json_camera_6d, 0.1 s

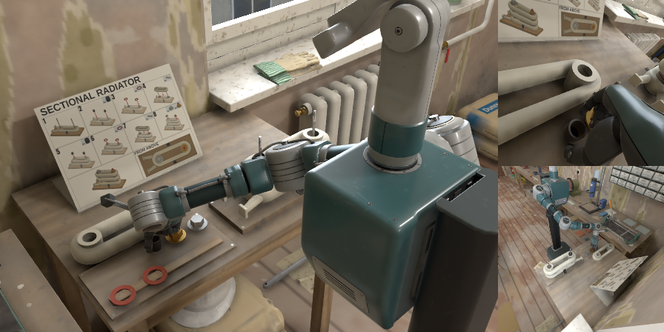R -233 180 1323, -17 76 63, 28 -57 77, 35, tips 15 12 124, 15 81 126, 6 44 74, -10 40 66, -21 39 60. Base. Camera 941, -1 -81 -59
{"arm": {"position": [-0.233, 0.180, 1.323], "rotation": [-0.946, -0.304, 0.112, 0.275, -0.573, 0.772], "gripper": 0.035, "thumb": [0.015, 0.012, 0.124], "index": [0.015, 0.081, 0.126], "middle": [0.006, 0.044, 0.074], "ring": [-0.010, 0.040, 0.066], "little": [-0.021, 0.039, 0.060]}, "base": [0.000, 0.000, 0.000]}

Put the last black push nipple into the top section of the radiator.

{"arm": {"position": [-0.233, 0.180, 1.322], "rotation": [-0.946, -0.304, 0.112, 0.275, -0.573, 0.772], "gripper": 0.028, "thumb": [0.015, 0.017, 0.124], "index": [0.015, 0.076, 0.126], "middle": [0.006, 0.043, 0.074], "ring": [-0.010, 0.040, 0.066], "little": [-0.021, 0.039, 0.059]}, "base": [0.000, 0.000, 0.000]}
